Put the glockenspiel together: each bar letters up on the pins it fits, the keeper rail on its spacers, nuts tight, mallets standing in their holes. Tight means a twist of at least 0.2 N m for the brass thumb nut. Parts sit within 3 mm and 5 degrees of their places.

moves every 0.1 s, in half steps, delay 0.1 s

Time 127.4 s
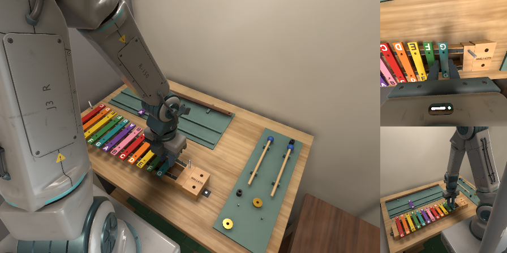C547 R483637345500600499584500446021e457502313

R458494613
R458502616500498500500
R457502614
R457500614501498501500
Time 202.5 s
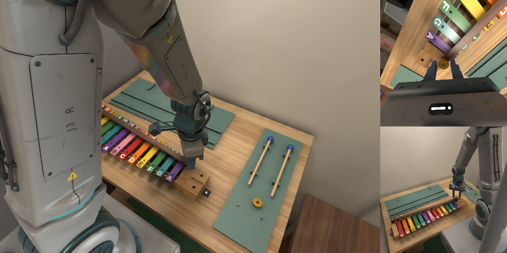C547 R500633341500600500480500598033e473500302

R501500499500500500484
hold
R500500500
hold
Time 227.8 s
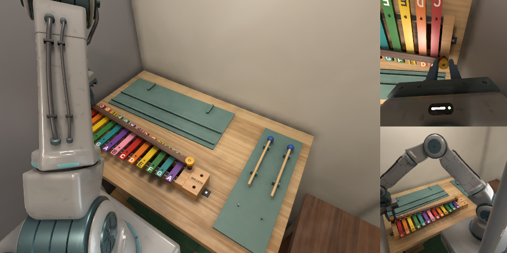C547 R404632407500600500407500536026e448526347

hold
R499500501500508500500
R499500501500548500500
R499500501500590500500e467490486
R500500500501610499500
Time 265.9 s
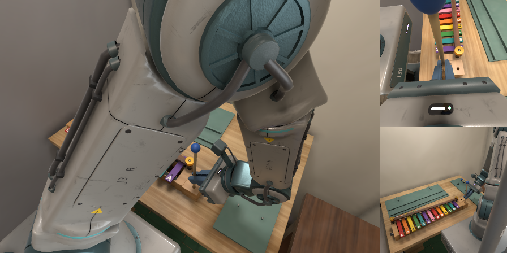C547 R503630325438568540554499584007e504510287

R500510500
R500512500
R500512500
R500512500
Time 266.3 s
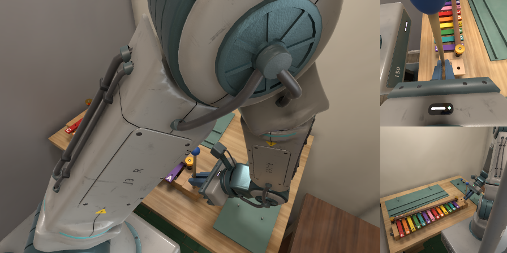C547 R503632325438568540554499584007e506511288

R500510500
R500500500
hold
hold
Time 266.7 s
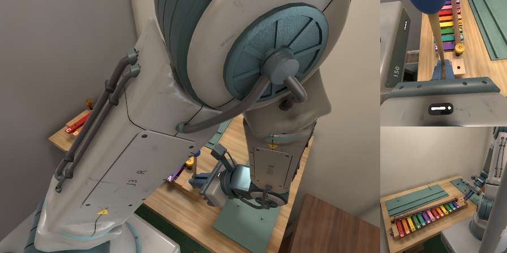C547 R503633325438568540554499584007e507512288

hold
hold
hold
R500500500500500500513
hold
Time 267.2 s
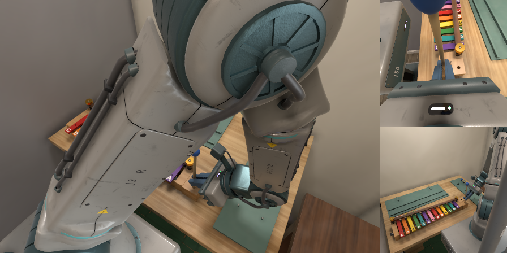C547 R503633325438568540554499584012e507512288

R501500499
R510496492
R523492486
R547486478
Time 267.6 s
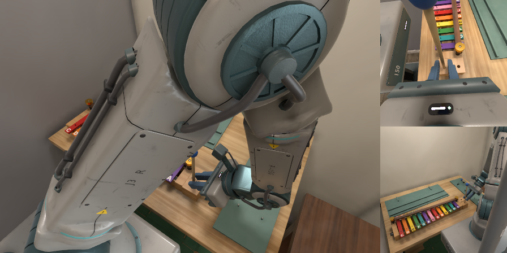C547 R504632324438568540554499584020e507512287

R568482472496500502500
R584484484478508504500
R589490505455518505500
R582496520439524505500
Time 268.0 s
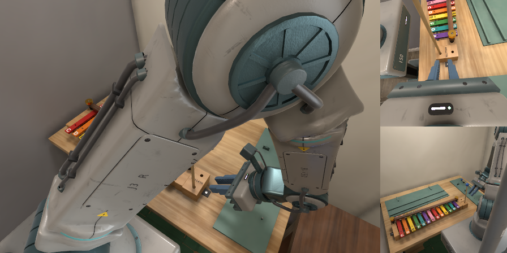C547 R520629320439571535557509582020e509513287

R571498523435528503500
R562498521435530501500
R556498518438530498500
R553498516437532495500
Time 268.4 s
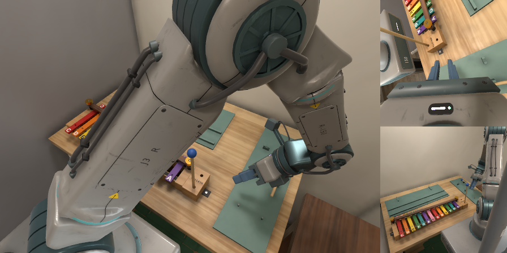C547 R534628325442581511571543555020e510516299

R553498516437532492500
R553498516438532488500
R552496514440532486500
R552496514440532483500
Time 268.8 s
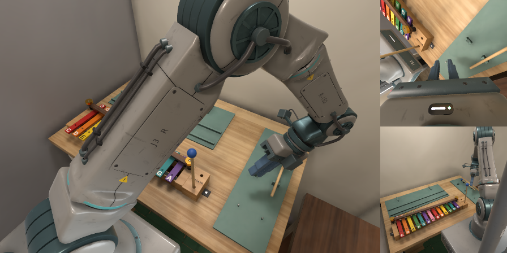C547 R546627328448584487583554513020e511522312

R553496516441532479500e501552574
R556494518441530476500
R559494518442530475500
R563508516445530472500
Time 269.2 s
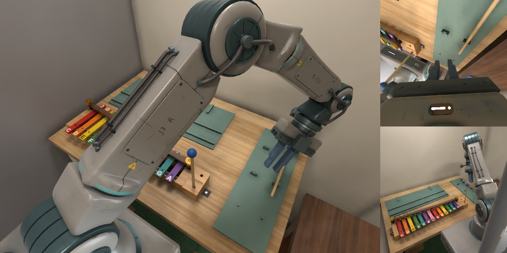C547 R557626332455581462589536472020e512533327

R560524517446528470500
R543546512456522474500
R523564504471514482500
R510556498485506489500
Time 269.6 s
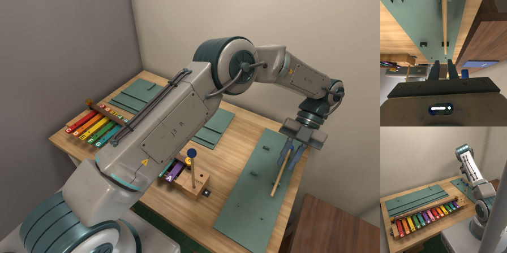C547 R568632336461572443585505448020e516552339

R503538500496502496500
R500520500
R499510499
hold
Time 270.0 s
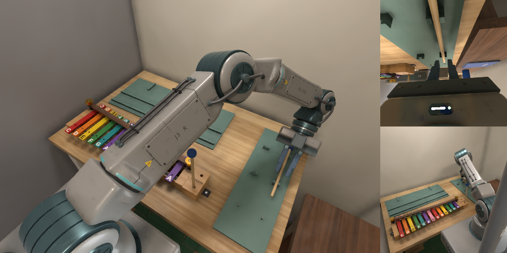C547 R569640335462571440585500447020e518560341

R500500500500500500500
hold
hold
R499510499
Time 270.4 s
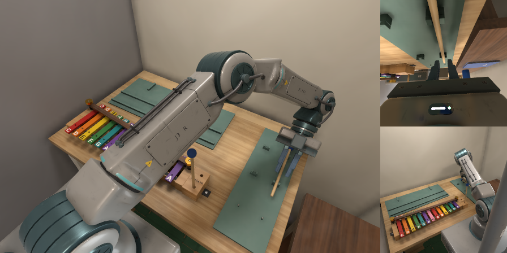C547 R569640335462571440584500447020e518560341

R499522499500498500500
R499532499
R500534500
R500524500
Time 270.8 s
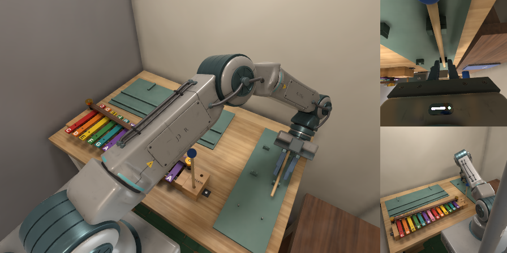C547 R569645335463571440585500447020e518562342

R500510500500500500480
hold
hold
hold
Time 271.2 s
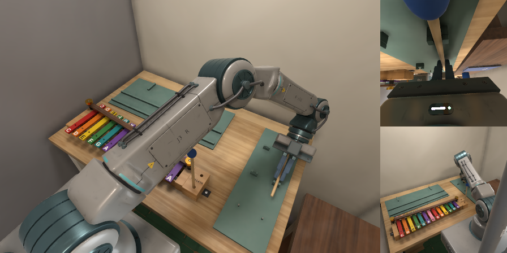C547 R569647335463571440585500447007e519564342

R500498500
R500486500
R499470499500504494500
R492452500494512476500
R485442502488522460500
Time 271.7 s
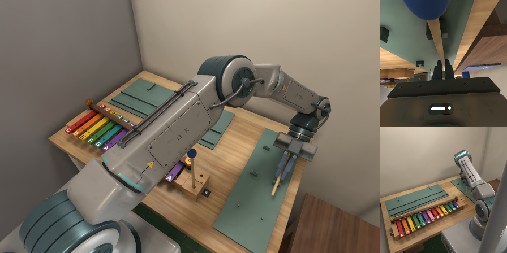C547 R569644335463571440584499446007e518562342

R473450506487526451500e425434530
R466466505490528448500
R462476503491530447500
R463478502493530448500
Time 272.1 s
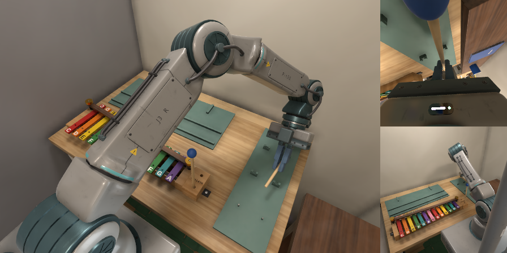C547 R564634336477577440567468433007e503548347

R463478502496530448500
R462478501496532448500
R459476498499532448500
R457476499501532448500
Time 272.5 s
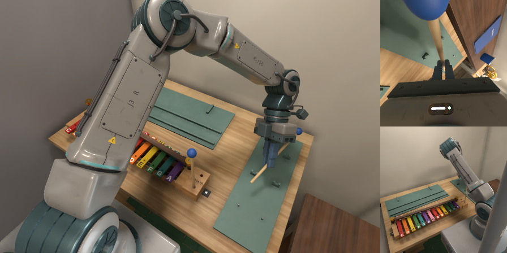C547 R555630336495581441533446423007e485538351

R453476498503532449500e399480514
R450476498503532449500
R448476499506532449500
R445478496509530449500
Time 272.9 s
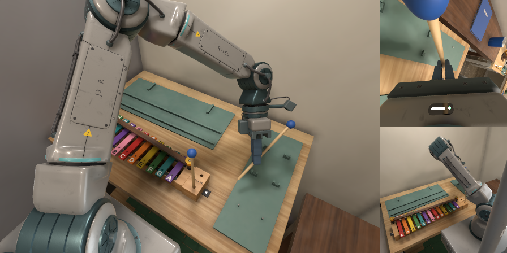C547 R546625336512581443491443418007e464534354

R440482498511530448500
R436484499513532450500
R431484499514532448500
R426488498516530450500
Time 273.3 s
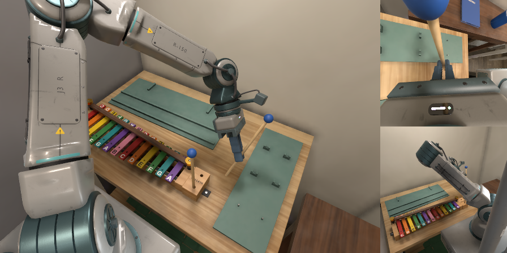C547 R533620335529578445454462420007e440534353

R419492503517528451500
R421498504517526457500e365562473
R442506505513518471500e405554480
R468512503506508484500e451532488
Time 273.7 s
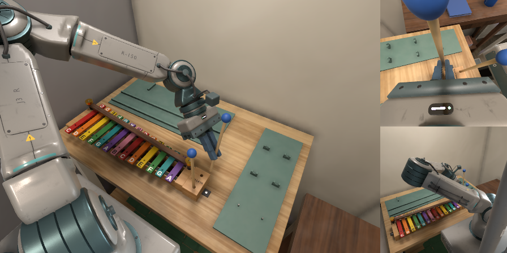C547 R516619336545572448430493429007e410543349

R487512502e484512497
R494508500e494506500
R500504500
R503504500
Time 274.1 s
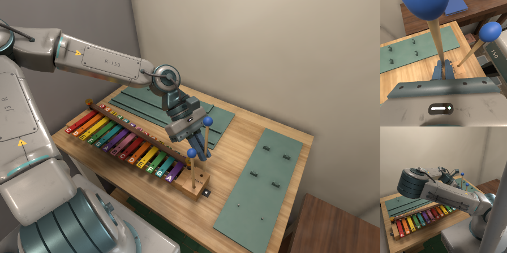C547 R511621336548571448427500432007e404548347

hold
hold
hold
R500500497
R500504494
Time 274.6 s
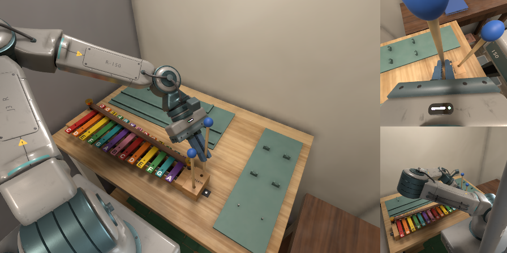C547 R512621336548571448427500432007e404548347

R500506492
R501506490
R501506490
R501506490
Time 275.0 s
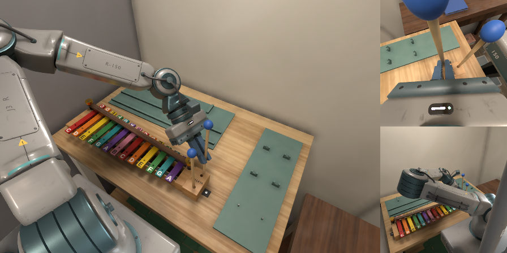C547 R512622334548571448427500432007e404548347

R502506491
R502506491
R501508490
R500508492
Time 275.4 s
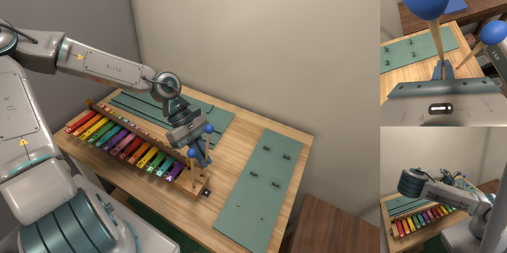C547 R512624333548571448427500432007e405548348

R500500500
hold
hold
hold
